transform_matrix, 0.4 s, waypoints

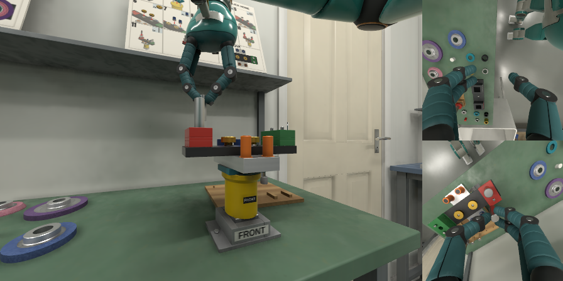R 428 -94 239, 6 10 -99, 50 86 12, 3, tips 0 -10 145, 12 10 146, -12 10 146. L 317 207 235, 1 -1 -100, -100 3 -1, 56, tips 0 37 146, 12 -36 147, -12 -36 147. Base. Head -18 0. Camera 184 -28 160, 95 -31 0, -31 -95 0
right matrix: -0.864 0.501 0.056 0.428 0.504 0.858 0.102 -0.094 0.003 0.117 -0.993 0.239; gripper: 0.003; thumb: 0.000 -0.010 0.145; index: 0.012 0.010 0.146; middle: -0.012 0.010 0.146
left matrix: -0.031 -0.999 0.008 0.317 -0.999 0.031 -0.008 0.207 0.008 -0.009 -1.000 0.235; gripper: 0.056; thumb: 0.000 0.037 0.146; index: 0.012 -0.036 0.147; middle: -0.012 -0.036 0.147
base: 0.000 0.000 0.000
head: -0.315 0.001

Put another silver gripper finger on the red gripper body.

right matrix: -0.864 0.501 0.055 0.420 0.504 0.858 0.102 -0.090 0.004 0.116 -0.993 0.241; gripper: 0.000; thumb: 0.000 0.000 0.140; index: 0.012 0.001 0.142; middle: -0.012 0.001 0.143
left matrix: -0.031 -0.999 0.009 0.317 -0.999 0.031 -0.009 0.207 0.008 -0.009 -1.000 0.235
head: -0.313 0.001
